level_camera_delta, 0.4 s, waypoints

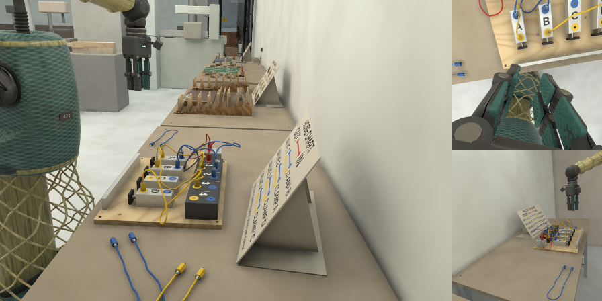R -274 195 1186, 0 100 -1, -48 -1 -88, 30. Base. Camera 501, 1 33 94, 100 -3 0

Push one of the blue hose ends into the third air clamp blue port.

R501534583500437498500 B500500500
